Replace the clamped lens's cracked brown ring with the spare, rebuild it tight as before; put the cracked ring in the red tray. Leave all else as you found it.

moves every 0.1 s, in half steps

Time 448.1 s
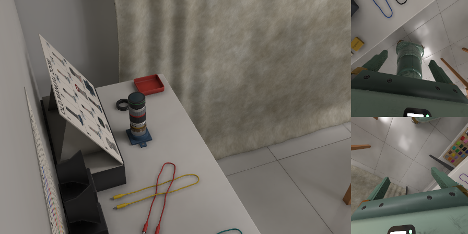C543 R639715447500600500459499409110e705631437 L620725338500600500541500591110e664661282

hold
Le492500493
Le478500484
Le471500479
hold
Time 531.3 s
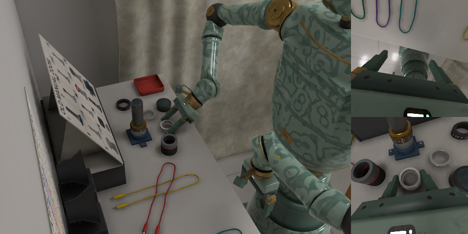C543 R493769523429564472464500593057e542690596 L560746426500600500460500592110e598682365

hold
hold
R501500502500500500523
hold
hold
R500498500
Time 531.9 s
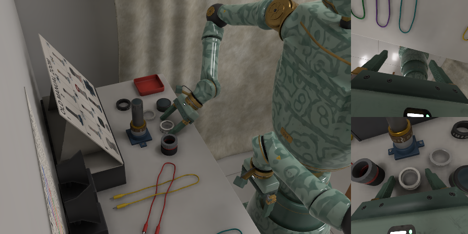C543 R493769523429564472464500593080e542690596 L560746426500600500460500592110e598682365

R503494500
R504486502
R504472502
R500456500
R484446492
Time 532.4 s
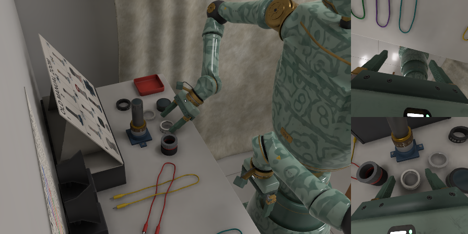C543 R493764524429564473464500593080e542687598 L560746426500600500460500592110e598682365

R457440483
R435444474
R427454473
R428470472
R435486474
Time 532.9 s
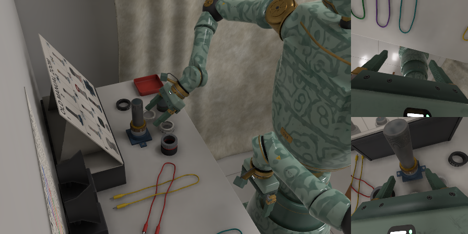C543 R479752518429564473464500593080e537684595 L560746426500600500460500592110e598682365

R444500480
R455510484
R470512487
R482508493
R493504498
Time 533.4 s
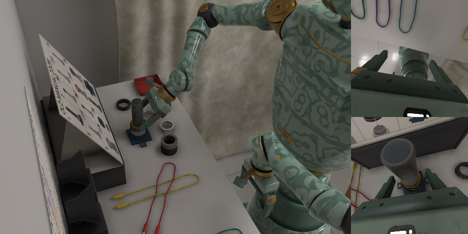C543 R467753513429565472464500593080e533686589 L560746426500600500460500592110e598682365

R499502498
hold
hold
R501498502500500500460
R501498502500500500460
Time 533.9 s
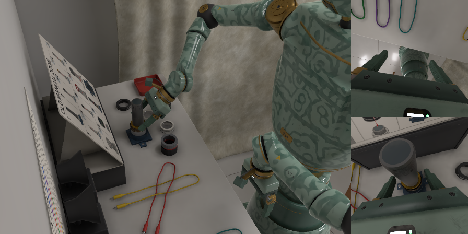C543 R467754513429564472464500593059e532687588 L560746426500600500460500592110e598682365

R500500500500500500460
R500500500500500500490
R500500500500500500490
R500500500500500500490e496494498
hold
hold
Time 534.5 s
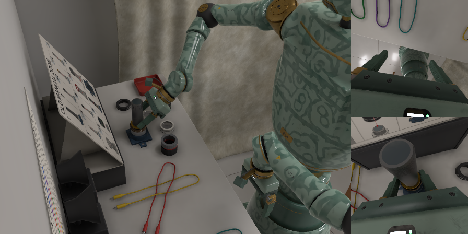C543 R466754513429564473464500593053e532686588 L560746426500600500460500592110e598682365

hold
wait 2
R503490500
R503476500
R500454500
R500440500
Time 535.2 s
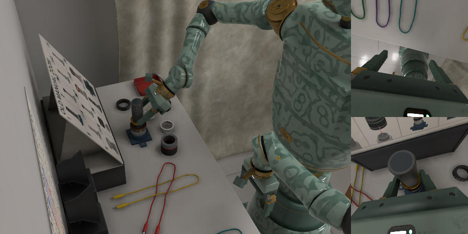C543 R467749513429564473464500593053e532684589 L560746426501600500460500592110e598682365

R500428500
R500424500
R502422499
R500424500
R502426499
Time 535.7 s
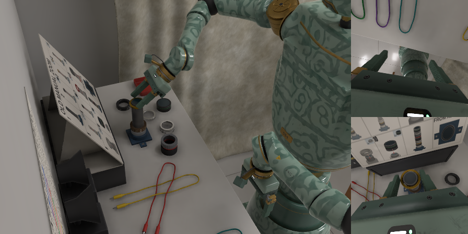C543 R467728513429565473464500593053e533676593 L560746426501600500460500592110e598682365

R507432500
R524452499
R544478499
R568508496
R586530494
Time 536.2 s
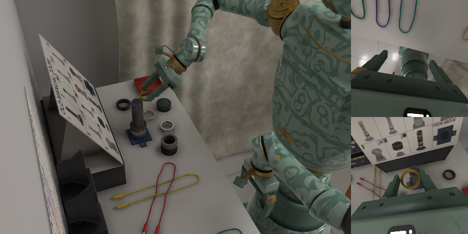C543 R478721513429564473464500593053e535672597 L560746426501600500460500592110e598682365

R589546495
R585558496
R575570496
R568580496
R562584495e501544484
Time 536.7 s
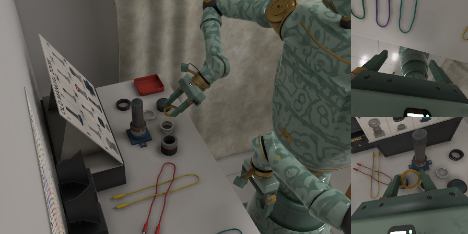C543 R498739512429564473464500593053e538680597 L560746426500600500460500592110e598682365

R559586498e501546482
R559586498
R556586498
R546574498
R534566499
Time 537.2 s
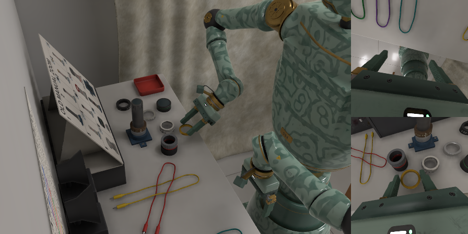C543 R512761511428564473464500593053e539694592 L560746426500600500460500592110e598682365

R520552500
R508540501
R503528500
R500516500
hold
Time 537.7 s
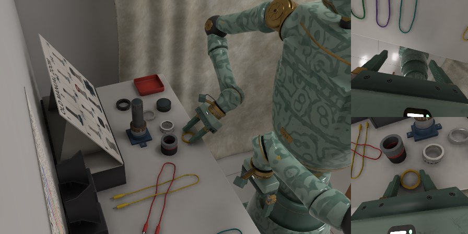C543 R513769511429564473464500593053e541699589 L560746426500600500460500592110e598682365

hold
hold
R500500500500500500527
hold
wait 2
R503494500
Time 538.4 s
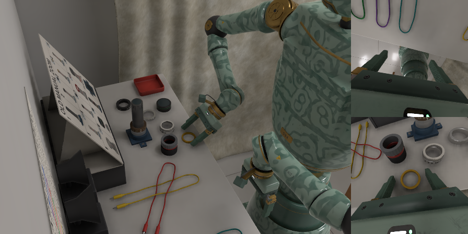C543 R513769511429564473464500593080e541699589 L560746426500600500460500592110e598682365

R507486502
R505474504
R500460507
R480450510
R456448511
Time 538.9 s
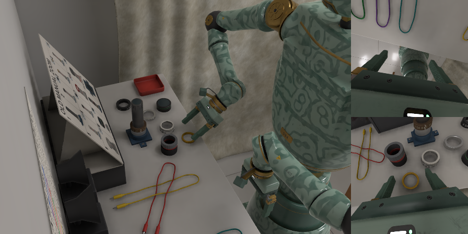C543 R513761513429565473464500593080e541694592 L560746426500600500460500592110e598682365

R433452514
R417458516
R409472516
R404486516e486468501
R406498512e481478492
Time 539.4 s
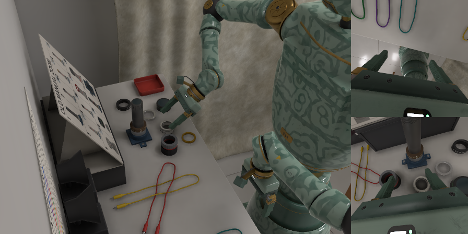C543 R491753516429565473464500593080e538684595 L560746426500600500460500592110e598682365

R412504507
R423508498
R434508490
R448510484
R458512484
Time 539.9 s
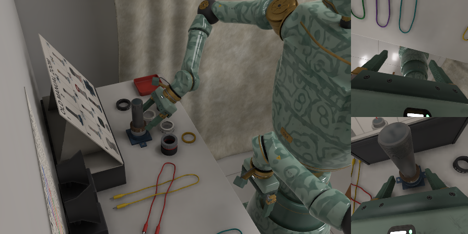C543 R471755515429564472464500593080e532684590 L560746426500600500460500592110e598682365

R472512489
R484508495
R493506498
hold
hold
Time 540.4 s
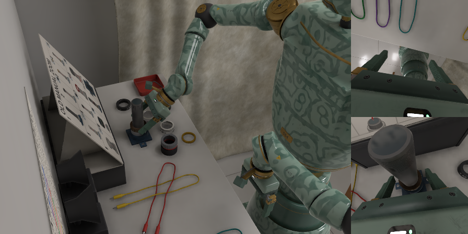C543 R467757513429564472464500593080e530685586 L560746426500600500460500592110e598682365

hold
R500498500500500500460
R500498500500500500460
R500498500500500500460
R503500500500500500490
R502498499500500500490
R500498500500500500490
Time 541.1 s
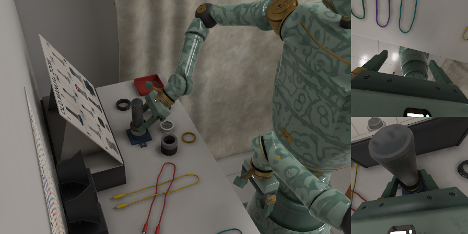C543 R467757513429565472464500593059e530685586 L560746426500600500460500592110e598682365

hold
hold
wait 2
R503488500
R503476500
R500456500
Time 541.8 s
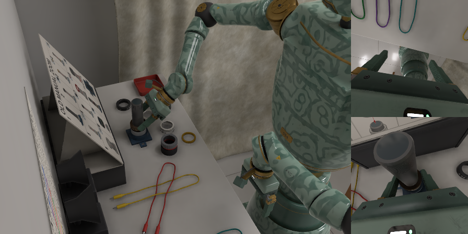C543 R467755513429565472464500593059e530684587 L560746426501600500460500592110e598682365

R500438500
R502426499
R502424499
R500424500
R500424500
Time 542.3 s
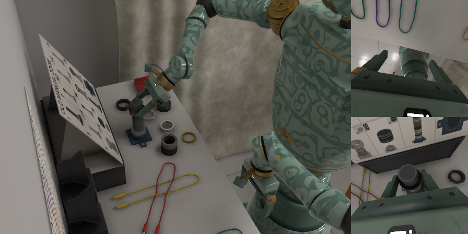C543 R467737513429564472464500593059e531676592 L560746426501600500460500592110e598682365

R502422499
R501424502
R501438512
R503456528
R507488552
